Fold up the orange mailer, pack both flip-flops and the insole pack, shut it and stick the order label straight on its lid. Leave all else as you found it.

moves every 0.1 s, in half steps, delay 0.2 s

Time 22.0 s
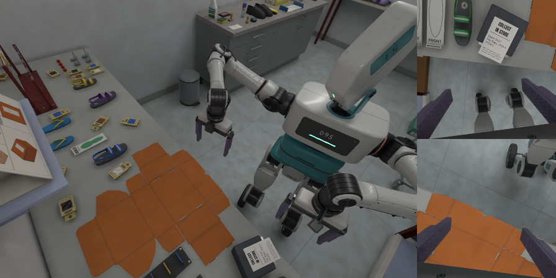C549 R518679391500600500582500443128e522615466 L586672305500600500417500556128e660617298

hold
B500500502
B499500507
B498500515
B497500523
B497500530
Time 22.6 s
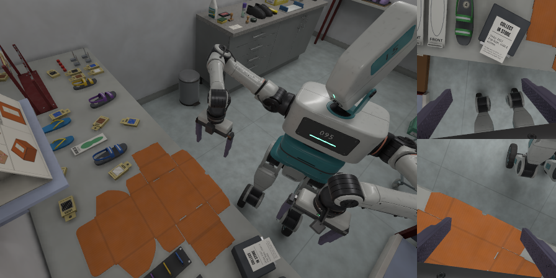C549 R518679389500600500583500445128e522615465 L588672304500600500416500555128e661617298

R500500498 B496500536
L502500498 B495500543
B494500550
B494499555
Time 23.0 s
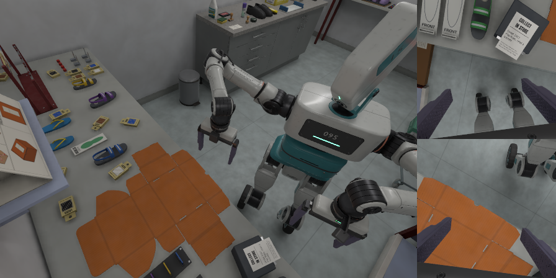C549 R522679378500600500588500453128e518615455 L600672301500600500411500546128e672617301

B493499560
R500500498 B493500565
B492500570
L502500500 B492499573
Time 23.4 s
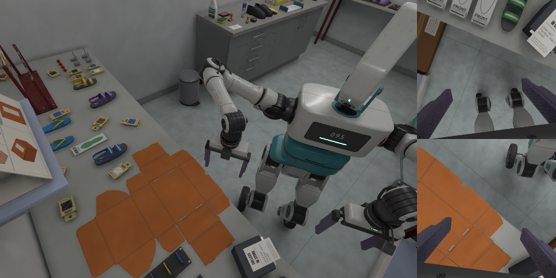C549 R531679360500600500595500470128e514614436 L621672297500600500405500530128e691617310

B492499576
B491499578
B491500580
L502500500 B491500581
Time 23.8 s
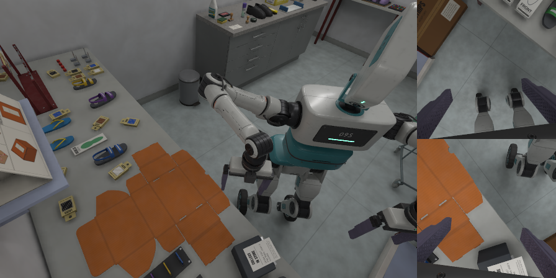C549 R547679338500600500600500492128e513614409 L650672298500600500400500507128e714617326

B491499582
B491499582
B491499580
B491499578
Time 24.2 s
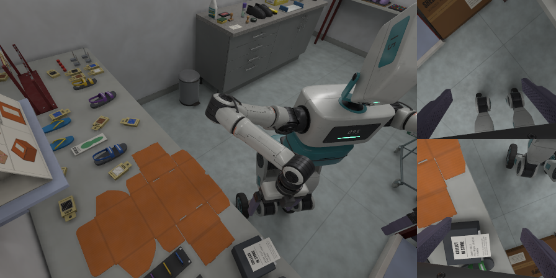C549 R571679320500600500598500518128e520614380 L680672307500600500402500482128e735617350

B491500576
B492500573
B492500570
B492499565
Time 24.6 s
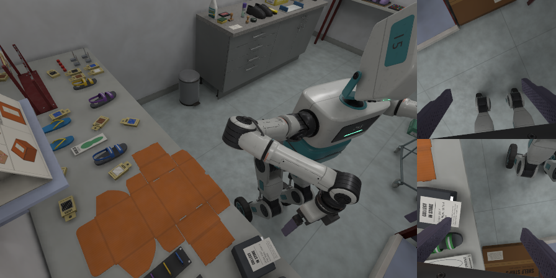C549 R596679308500600500591500541128e533614354 L705672322499600500409500459128e749617378

B493499560
B494500555
B495500550
R500500500 L500500500 B495500543
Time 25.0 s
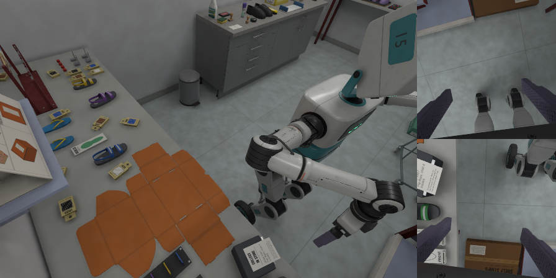C549 R618679304500600500582500558128e548614336 L723672339499600500419500442128e754617403

B496500537
B497500530
R498500500 L498500498 B497500523
B498500515
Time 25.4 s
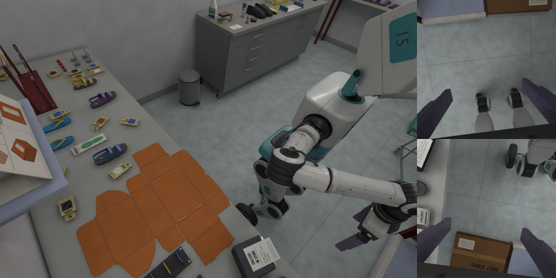C549 R634679303500600500573500568128e560614325 L732672351499600500427500432128e756617420

B499500508
B498500500
B491500491
R498500502 B481500481
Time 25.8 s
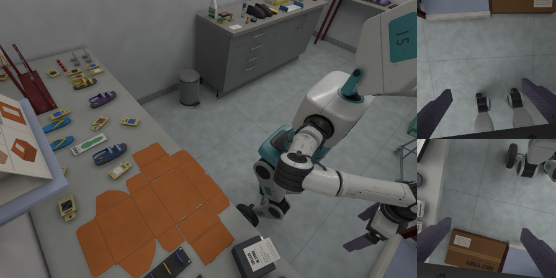C549 R638679304500600500571500571128e565615322 L735672355499600500430500429128e755617427

B471500472
L496498500 B462501463
R498500500 B454502455
B448503449
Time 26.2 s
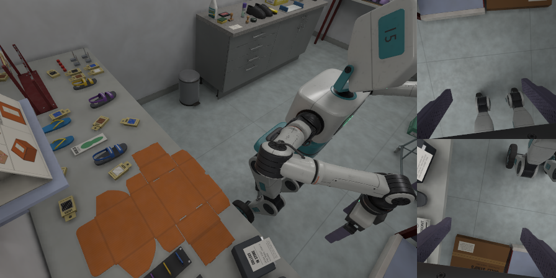C549 R622679311500600500575500566128e554615331 L723672356499600500425500434128e749617426

R496498502 L498498502 B442503443
B438503439
B435504436
B434504434
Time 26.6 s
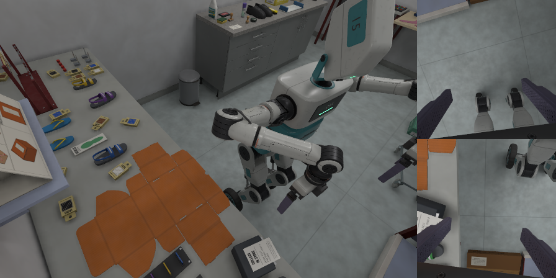C549 R587679334500600500585500552128e524615364 L693672362499600501415500447128e732617426

B434504434
B435504436
B438504439
B442503443
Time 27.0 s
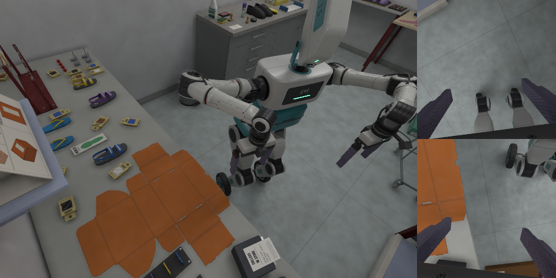C549 R550679370500600500594500534128e494615411 L659672376500600501406500465128e711617431

B448503449
B455502455
R502500498 B463501463
B472501472
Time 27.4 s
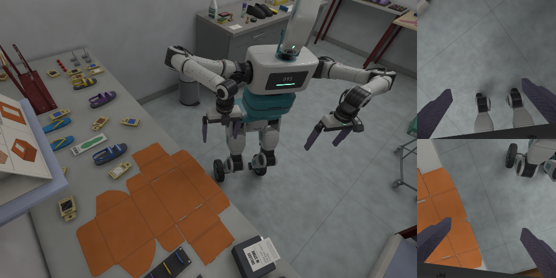C549 R525679406500600500598500518128e477616458 L634672393500600500402500482128e693617439

L502502498 B481501481
R502500496 B491500490
R504502496 B499500495
R502502496 B505500491
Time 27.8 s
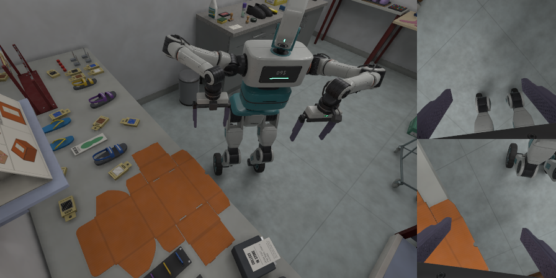C549 R516679424500600500600500510128e471615483 L623672402500600500401500490128e685617444

B510500481
R498500502 B515499470
B520499460
B523499452
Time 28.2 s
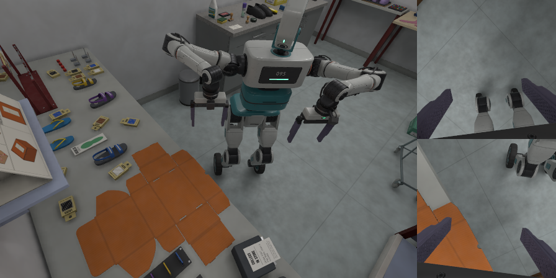C549 R512679424500600500600500506128e470615486 L619672398500600500400500494128e682617439

B527499445
L498500500 B530498438
R498500500 B533498432
L498500500 B535497428
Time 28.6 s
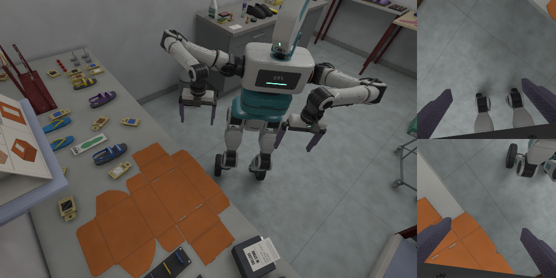C549 R499679428500600500599500490128e467615495 L600672385500600500400500509128e670617418

B537497425
B538497423
B539498422
B538497422
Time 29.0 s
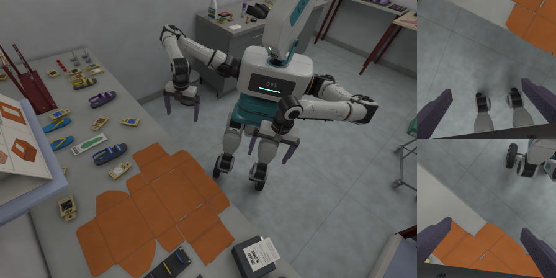C549 R480679437500600500595500468128e464615509 L569672373500600501405500532128e646617389

R500500502 B537497424
B536498427
B534498432
B531498438
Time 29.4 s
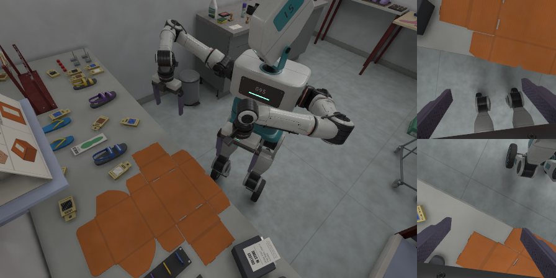C549 R464679451500600500584500446128e465615525 L535672367500600501415500553128e613617365

R500500500 B527498444
R500500500 B523499451
B519499460
B515500469
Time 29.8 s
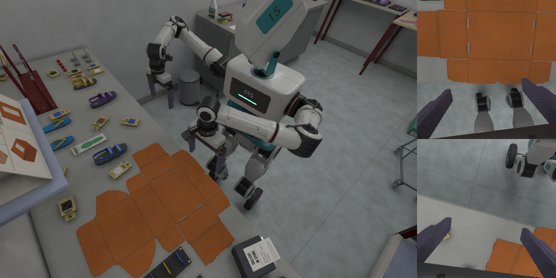C549 R453679465500600500573500431128e469615537 L507672369500600501427500568128e582617351

R500500498 B511500479
L502500498 B506500488
hold
hold
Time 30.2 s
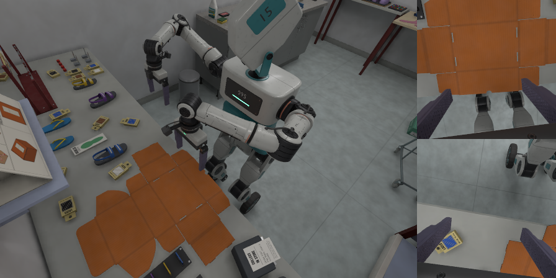C549 R449679471500600500566500425128e472615543 L495672371500600500433500574128e566617347

hold
L500500500
hold
hold
hold
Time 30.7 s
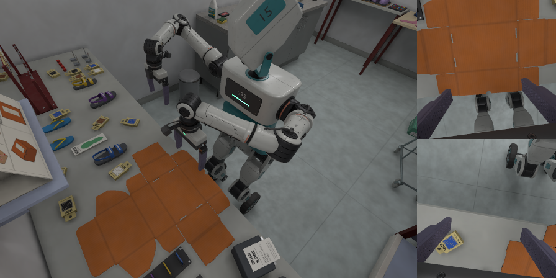C549 R450679471500600500566500425128e472615543 L495672371500600500433500574128e565617347

R500500500500502500500
R498500502498504500500
R496500502496510498500
R494502503494516498500e505508510
R494502505492520495500
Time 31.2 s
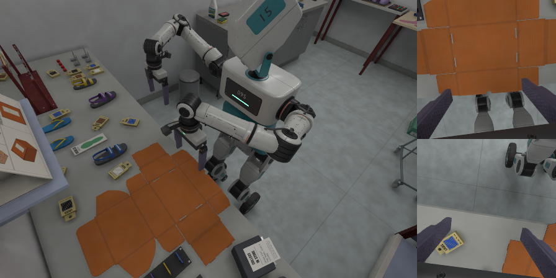C549 R449679471500600499564499424128e472615543 L495672371500600500433500574128e565617346

R492502503490524495500e506520519
R490504503489528493500e508522521
R490506501487532491500e508526521
R492508499485536489500e506536521
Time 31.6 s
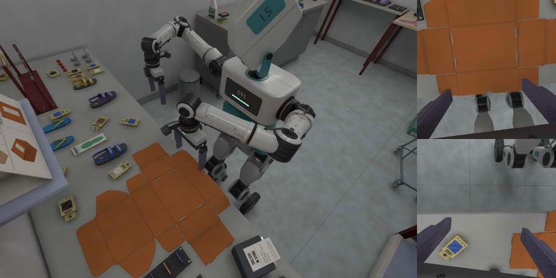C549 R448679472503600492550492414128e473619546 L495672371500600500433500574128e565617346

R492510495485538487500e504540518
R491512489485540483500e501540514
R494512481484540481500e497546510
R496514476484538479500e495552508
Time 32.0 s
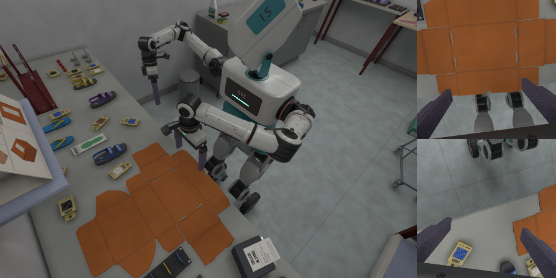C549 R446681472508597479523477405128e475627551 L495672371500600501433500574128e565617346

R497514468484538477500e492550501
R499512460486536475500e487550493
R502510452486534473500e481550484
R505510444488532471500e478548478 Le500500500
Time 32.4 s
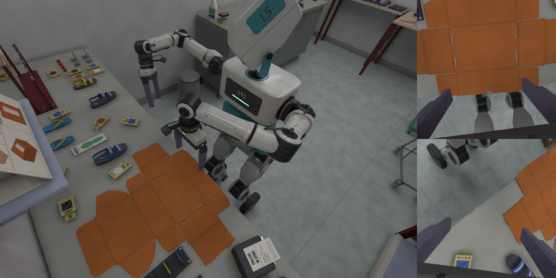C549 R445684465516591463489464407128e474637552 L495672371500600500433500574128e565617346

R507506436490528471500e474540474
R510500431494526471500e471532465
R514500431496522472500e471528461
R516496429498520474500e470520455
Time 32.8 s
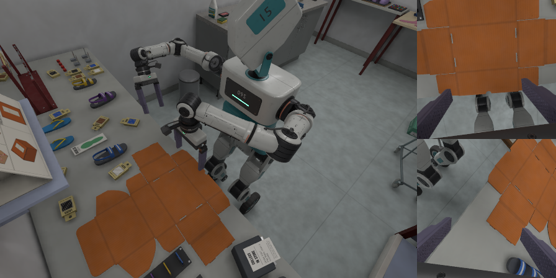C549 R446686452526583451460463416128e469648548 L495672371500600500433500574128e565617346

R518492429502518476500e470512453
R518490431506516478500e470504451
R520488433508514481500e472494451
R519486437507514485500e474486452
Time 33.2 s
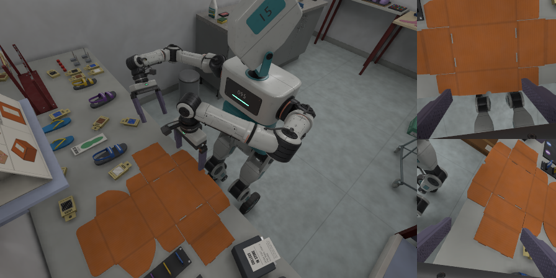C549 R449685437534577447441474424128e462653538 L495672371500600500433500574128e565617346

R519486443509512487500e478480456
R516486451511512489500e480482454
R514486455511512493500e483478458
R513488463510512495500e487470467
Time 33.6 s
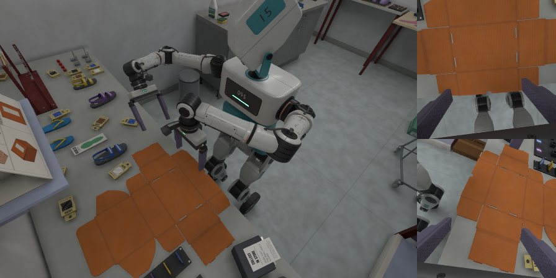C549 R454682423539577449431487428128e455650526 L495672371500600500433500574128e565617347

R511490469510510495500e489472469
R506490472510508497500e493476469 Le500500500
R504492478508508499500e494480475
R503494484506508501500e497482486
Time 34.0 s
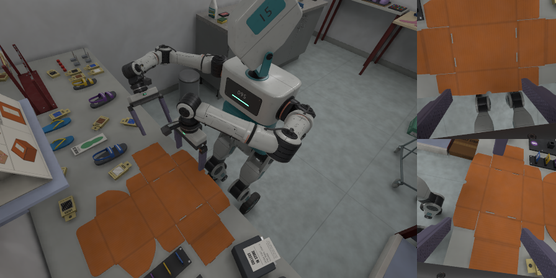C549 R456679415538579453425496434128e452645518 L495672371500600500433500574128e565617347

R503494488506506501500e499482490
R501496492504504500500
R501498494
hold
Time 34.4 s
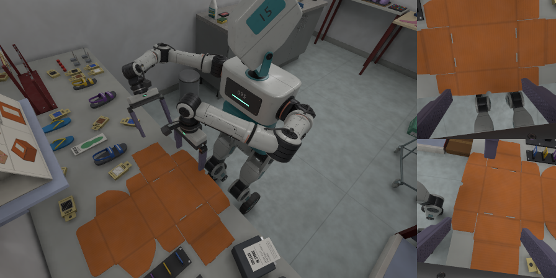C549 R457678412536582455422500438128e451640513 L495672371500600500433500574128e565617346

hold
R502504496502500502478 L506502497502494500491
R520522472507502509500 L539510487514470499500
R543540443515506515460 L574518474528442500483
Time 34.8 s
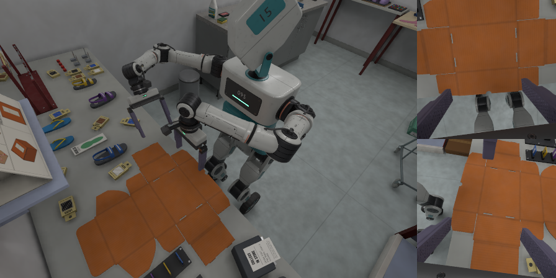C549 R457678411535582455421500438128e451640512 L495672371500600501433500574128e565617347

R552548430518506520460 L591522468536430501500
R550550430520506520460 L593522468538428499484e633536445
R550550434518506520465 L591520472536428499500
R550548434518506520460 L591520472536428499491
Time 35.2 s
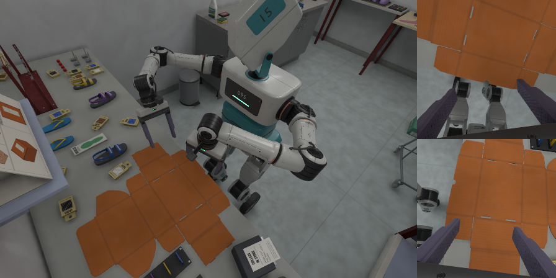C549 R466687399524590464420498441088e450638500 L511676365495598521408487537103e582623336

R550548432518506520460e526482388 L593522472536430499500
R550548432516506519460e538484381 L589522471536430497492
R550548432516506519460e550492380 L580526477538432497500
R548550434516506519466 L572528484540434497492
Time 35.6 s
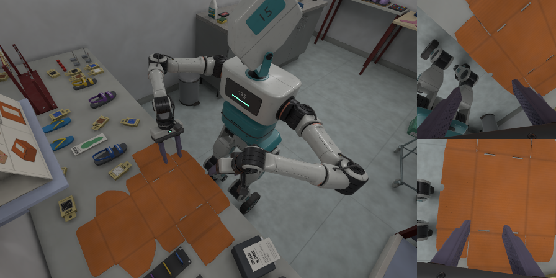C549 R476698384509597478417495444048e453634475 L531681359478589540403485479086e616632330

R543552443515506515500 L561534491545438496500
R536552453513504513495 L550538498549440494493
R523554470507502509500 L538542507553444494500
R511558483503500506500 L529546514555446495493
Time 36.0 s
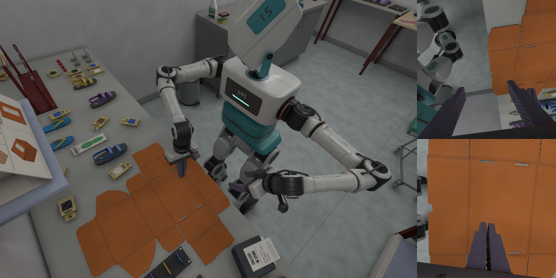C549 R486709370495599491416491447000e465634450 L546688356457575551426503433071e645642338

R505560492500500502500 L516550523559450495500
R502558498 L508552529560452497493
R500546500 L503556530562452497500
R500534500 L501556532564452497494
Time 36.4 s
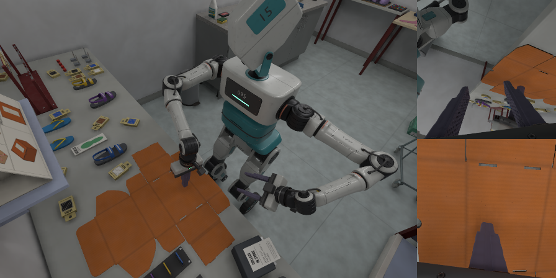C549 R489722367492599494416490447000e472640441 L551698360437553558459540418057e660645349

R500518500 L499556532564454497500
R502514502 L495556532564458497494
R513514511 L486558527569464496500
R526514520 L478560522573468496495
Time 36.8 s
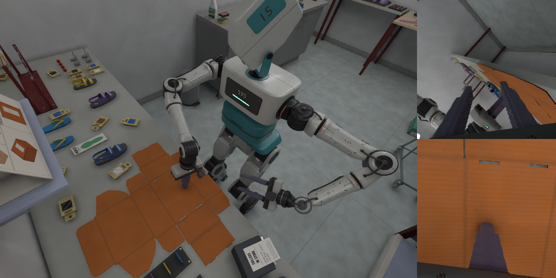C549 R489726367491599493416489447000e472644441 L552711367418527551487578438045e662645352

R536514529 L470562522575472496500e422566449
R537516531 L468558517571476496500
R537516533 L477540512548482498500
R536516531 L490514501516492499500
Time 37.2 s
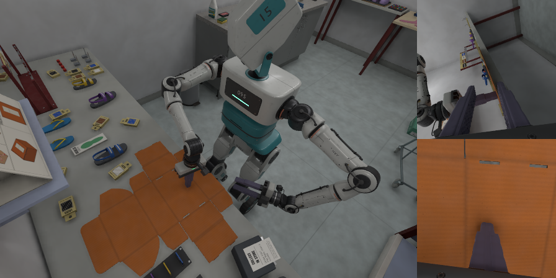C549 R493726370491599492416488447000e471643442 L547724373409505540499599485040e649654341

R524516522
R513516513 L500498500
hold
hold
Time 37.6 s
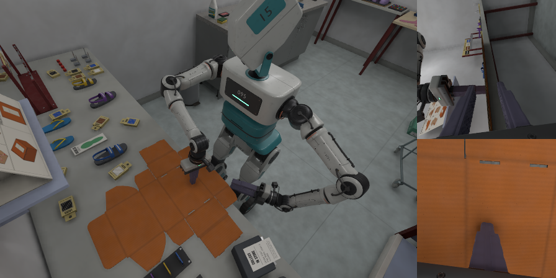C549 R498726373491599492416488447000e470642443 L545728374406500535500600500040e643662339

R503466514502500496500 L484500499
R496418522499498494515 L466500497
R471402538489496487500 L458498498
R451420562484494481529 L458498498
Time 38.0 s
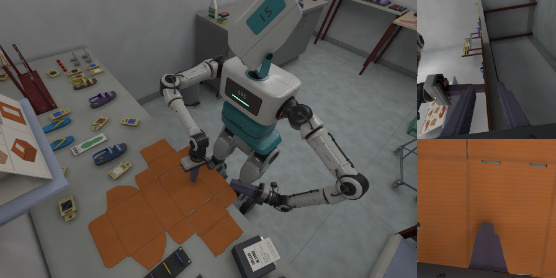C549 R498721375492599492416489447000e469641444 L543728374406500535500600500040e642662339

R440430573480494478500 L458500498
R441432575480492478524e441492652 L462500497500498500460
R441432575480492478500 L478500498
R439430577480492476514
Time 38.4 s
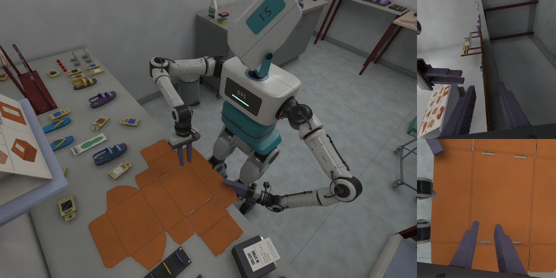C549 R487703389506598479417493445038e455634468 L533727373406500535500600500040e637665338

R439432577480492476500
R439434577480492476514
R439434575480492478500
R444438570482494480500
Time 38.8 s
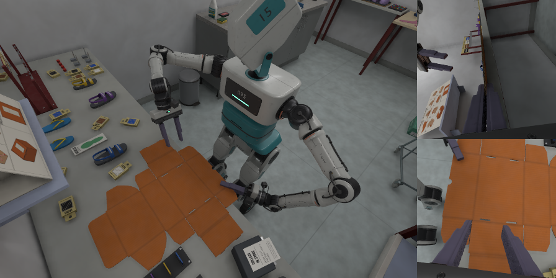C549 R474688406524590464420497440066e450636500 L532727373406500535500600500003e636666337

R466462543489496487500
R489488515
hold
hold
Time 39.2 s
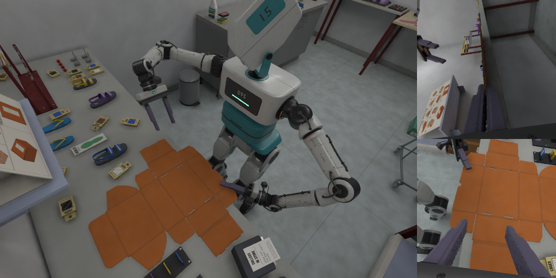C549 R465678418536582455422499438071e453640520 L532727373406500534500600500003e636666337

hold
R497510494509510483500 L500494498507500493500
R491518489519520465500 L500486498513500483500
R489522489523524460500 L498480498520500476500
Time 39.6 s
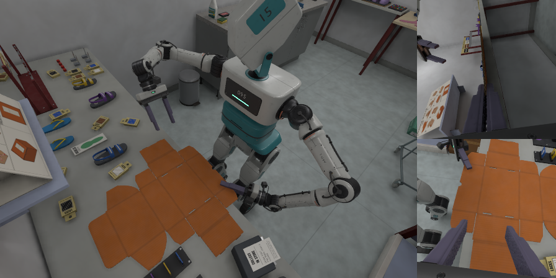C549 R465678418537582456421502438071e453640520 L532727373406500535500600501003e636666337

R491522491523524460500e493506465 L496478498524500472500
R491520491521522460500 L496476498527500468500
R489520489521522460500 L494478498529500464500
R489522491523524462500 L492480495531502463500
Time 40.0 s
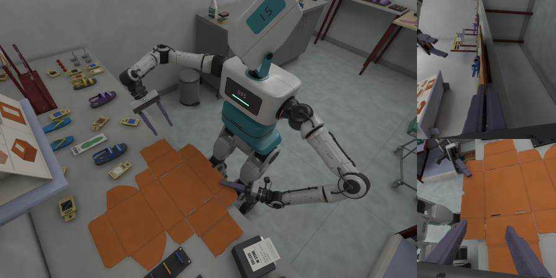C549 R463682415554575461418536456071e451641513 L531722373407513536519597516003e641658338

R491522491523524462500 L493480493531500463500
R491520489521522462500 L489482491531500463500
R489520489521522460500 L487484491531500463500
R489520489523524460500 L487484489531498463500e485480491
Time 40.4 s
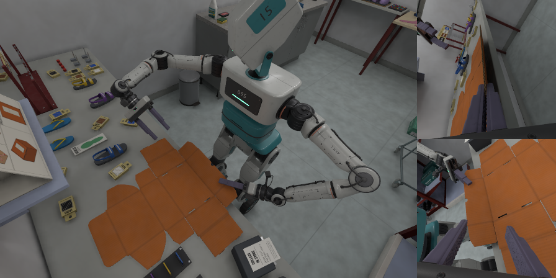C549 R460687413569562462428567479071e450646506 L530717371413529541544583535003e645650339

R491520489523524462500e500520480 L485486489531498463500e477480490
R491520491521522462500 L485488487531498463500e465478483
R489520489521522462500 L485488485531498463500e459480481
R491522489523524460500 L483492487531498463500e452482480
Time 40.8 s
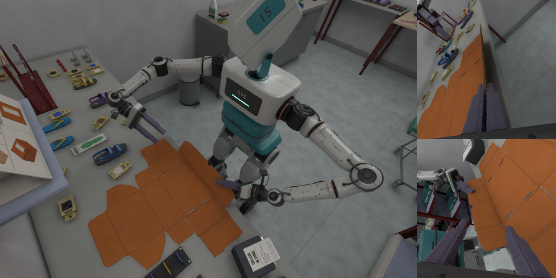C549 R458691411579546458451587503071e450651500 L526714369423542548563559550003e642645337

R491520491521522464500 L483494487531498463500e446486479
R494512496512512479500 L481494486531498463500e445494481
L481496486531498463500e447500483
R500500500500502500500 L481498486531498464500e445508485
